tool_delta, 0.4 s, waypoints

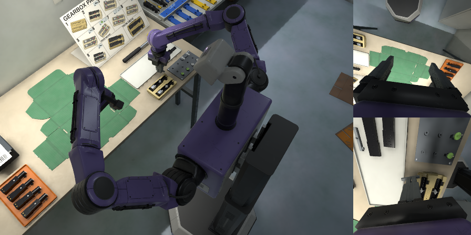R -86 1212 983, 0 100 0, 91 0 -41, 2. L -261 950 560, 0 100 0, -57 0 -82, 94. Base. Camera 1260, 0 86 50, 100 0 0

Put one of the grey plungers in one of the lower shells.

R486513496499500617498 L500500500 B500500500
